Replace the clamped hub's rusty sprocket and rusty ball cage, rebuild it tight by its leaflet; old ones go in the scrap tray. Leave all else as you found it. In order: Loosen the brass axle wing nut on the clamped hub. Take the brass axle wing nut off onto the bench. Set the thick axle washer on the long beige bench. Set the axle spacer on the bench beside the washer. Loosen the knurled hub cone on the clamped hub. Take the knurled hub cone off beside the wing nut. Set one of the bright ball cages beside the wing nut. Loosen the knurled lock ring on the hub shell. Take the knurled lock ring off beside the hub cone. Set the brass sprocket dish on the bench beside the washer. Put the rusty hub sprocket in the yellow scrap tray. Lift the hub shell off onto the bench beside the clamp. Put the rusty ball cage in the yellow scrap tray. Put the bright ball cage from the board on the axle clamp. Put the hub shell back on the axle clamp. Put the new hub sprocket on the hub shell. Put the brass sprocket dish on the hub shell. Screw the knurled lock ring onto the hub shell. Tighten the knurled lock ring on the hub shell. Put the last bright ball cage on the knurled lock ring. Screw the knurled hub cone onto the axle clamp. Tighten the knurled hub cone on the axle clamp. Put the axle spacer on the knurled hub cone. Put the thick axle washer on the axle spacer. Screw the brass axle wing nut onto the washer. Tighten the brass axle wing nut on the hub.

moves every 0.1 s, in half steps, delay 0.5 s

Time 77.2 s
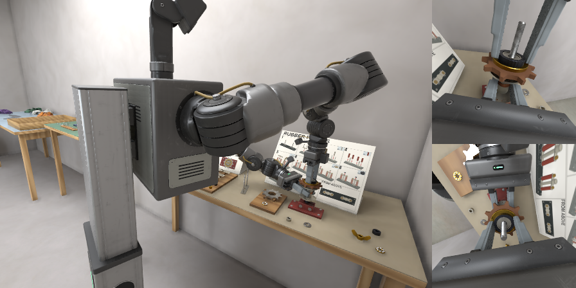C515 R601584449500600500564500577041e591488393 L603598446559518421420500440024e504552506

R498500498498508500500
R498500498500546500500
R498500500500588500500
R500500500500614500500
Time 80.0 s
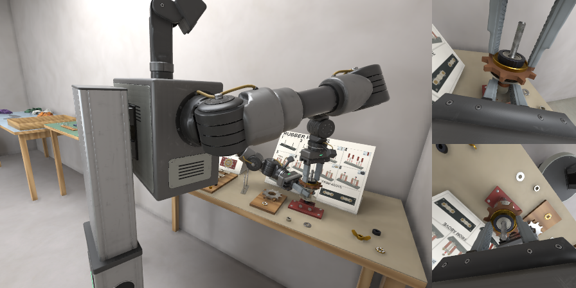C515 R601584449500600500402500481051e594495391 L603598446559517421420500440024e504552506

R500498500500500500480
hold
hold
hold
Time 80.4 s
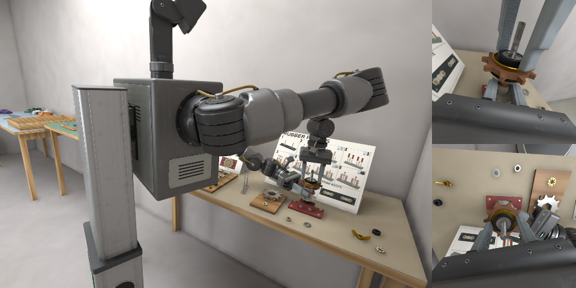C515 R601584449500600500406500534051e594496391 L603598446559517421420500440024e504552506

hold
hold
R498500500500454500500
R498500500500408500500
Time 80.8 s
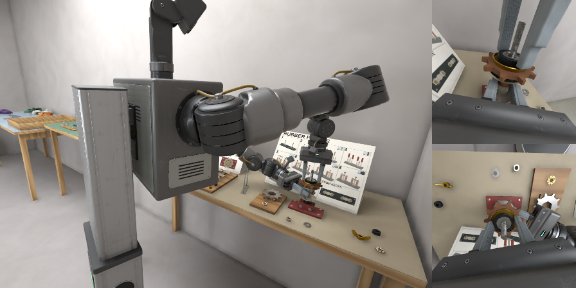C515 R601584449500600500406500534043e593495391 L603598446559517421420500440024e504552506

R498500500500382500500
R500500500500380500500
R500500500500380500500e489474507
R500500500500382500500
R498500500500382500500
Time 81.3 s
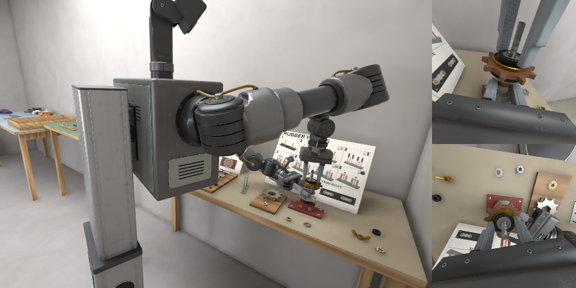C515 R601584449500600500401500515042e593495391 L603598446559518421420500440024e504552506

R500500500500382500500e496490504
R500500500500380500500e500500502
R500500500500380500500
R500500500500380500500e502504498
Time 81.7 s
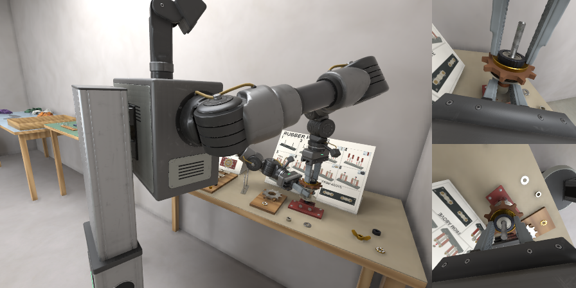C515 R601584449500600500422500437042e592490392 L603598446559518421420500440024e504552506

R500500500500382500500
R500500500500382500500e502504498
R500500500500382500500
R500500500500382500500e502504498
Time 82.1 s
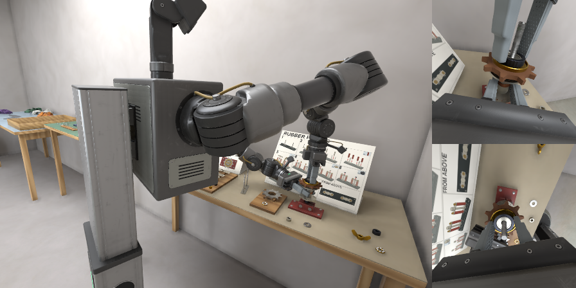C515 R601584449500600500504500400042e591487393 L603598446559517421420500440024e504552506

R500500500500382500500
R500500500500380500500e502504498
R500500500500380500500e502504498
R498500500500382500500
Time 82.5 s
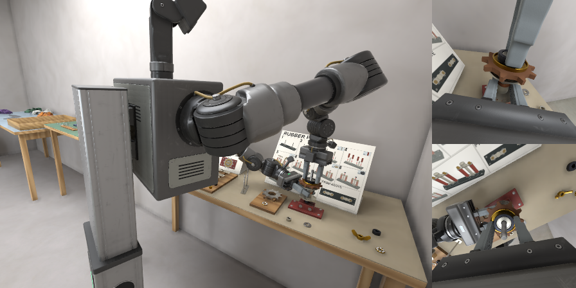C515 R601584449500600500576500435042e591487393 L603598446559517421420500440024e504552506

R500500500500380500500e500500500
R498500500500380500500
R500500500500382500500e502506498
R498500500500380500500
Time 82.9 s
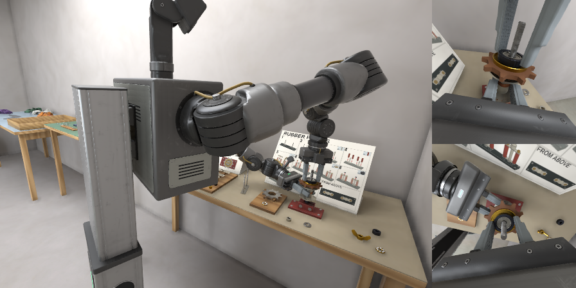C515 R601584449500600500600500501042e591487393 L603598446559517421420500440024e504552506

R500500500500388502510
R498500500500426500509
R500500500500470500500
R500500500500494500500
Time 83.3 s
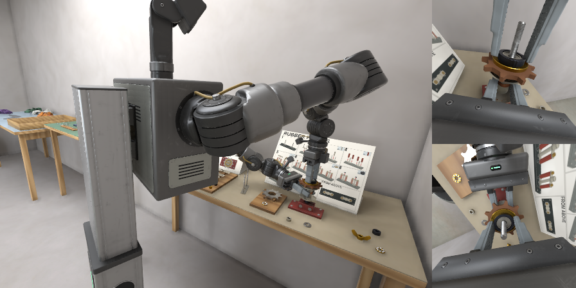C515 R601584449500600500567500574042e591487393 L603598446559517421420500440024e504552506

R502500500500508500500
R500500500500546500500
R500500500500588500500
R500500500500614500500
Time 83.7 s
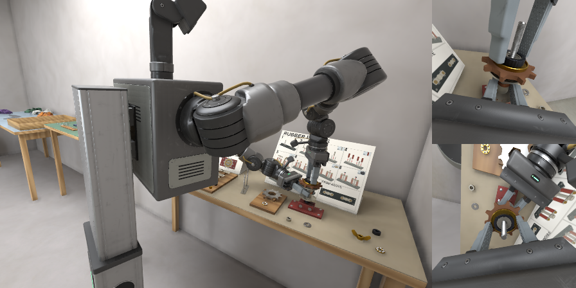C515 R601584449500600500510500600052e590486394 L603598446559517421420500440024e504552506

R500500500500620500500
R498500500500620500500
R500500500500620500500
R500500498500618500500
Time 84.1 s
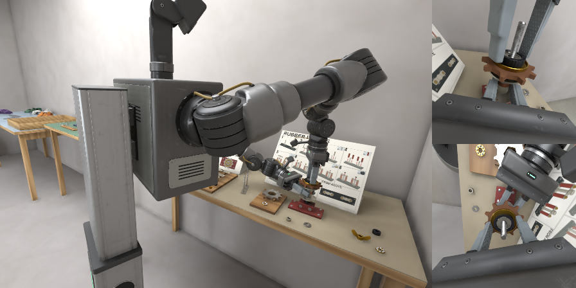C515 R601584449500600500529500596051e590486394 L603598446559517421420500440024e504552506

R500500498500618500500e504512498
R500500500500620500500e502506500
R500498502500620500500e498496504
R498500500500620500500e500500500
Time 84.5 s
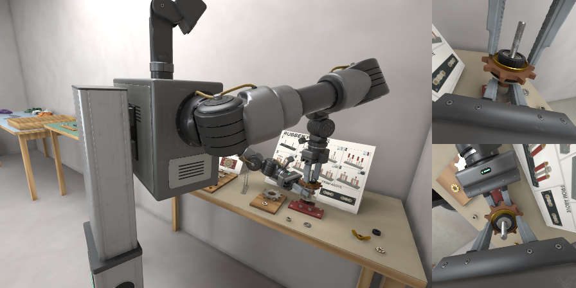C515 R601584449500600500594500534051e593493392 L603598446559518421420500440024e504552506

R498500500500618500500e498494502
R500500500500618500500
R500498500500620500500e500500500
R500500500500620500500e500500500
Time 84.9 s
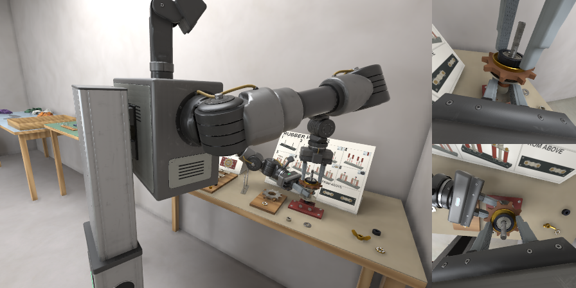C515 R601584449500600500593500463051e594495391 L603598446559518421420500440024e504552506

R500500500500618500500e500500500
R500500500500618500500e500500500
R500500500500620500500e500502500
R498500500500620500500e498496504
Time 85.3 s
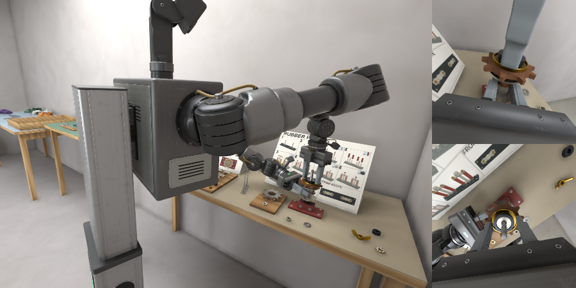C515 R601584449500600500536500407051e593494391 L603598446559518421420500440024e504552506

R498500500500620500500
R500498500500620500500e500498500
R500500498500618500500e500500500
R500500500500618500500e498494502
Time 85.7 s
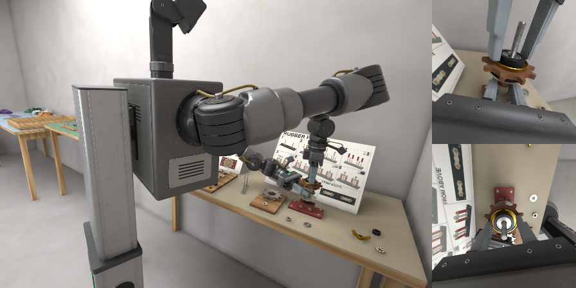C515 R601584449500600500446500416051e594495391 L603598446559518421420500440024e504552506

R500500500500610500500
R500498500500574500500
R500500500500532500500
hold
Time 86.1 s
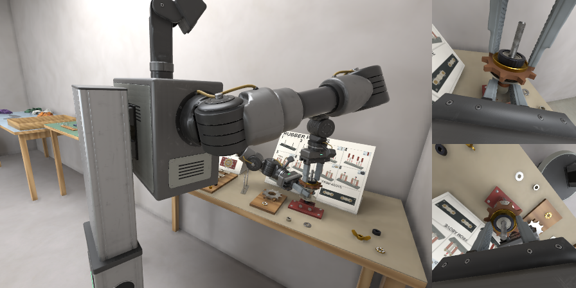C515 R601584449500600500404500473051e594495391 L603598446559518421420500440024e504552506

R500500500500500500480
hold
hold
hold
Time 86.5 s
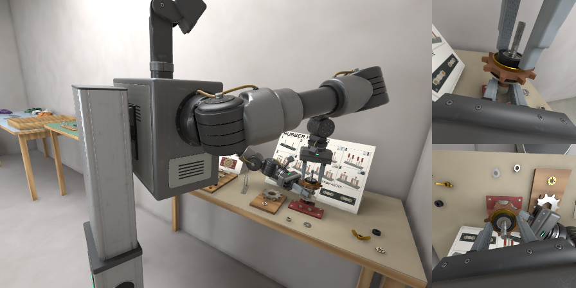C515 R601584449500600500406500535051e594495391 L603598446559518421420500440024e504552506

hold
hold
R498500500500454500500e496486502
R498500500500408500500
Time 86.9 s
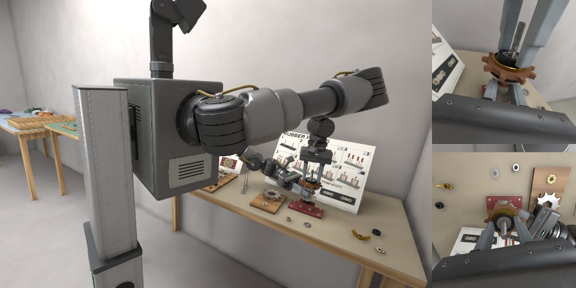C515 R601584449500600500407500536042e594496391 L603598446559517421420500440024e504552506

R498500500500384500500
R500500500500382502500
R500500500500380502500e489472507
R498500500500380500500
R498500500500380500500
R498500500498380500500e496494506
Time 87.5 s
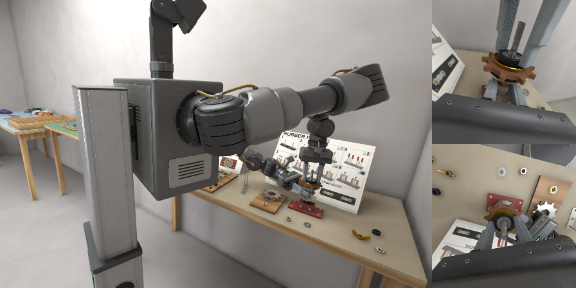C515 R601584449501600500400501497042e593493392 L603598446559518421420500440024e504552506

R500500500498380500500
R500500498500380500500e500500500
R500500498500380500500e502504498
R500500500500382500500
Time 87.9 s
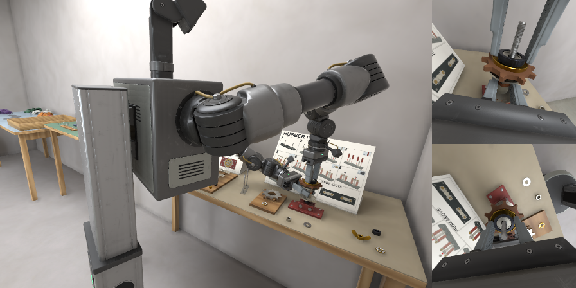C515 R601584449500600501435501424042e591488393 L603598446559517421420500440024e504552506

R500500500498382500500e500502502
R500500500500380500500
R500500500500380500500e502504498
R500500500500382500500
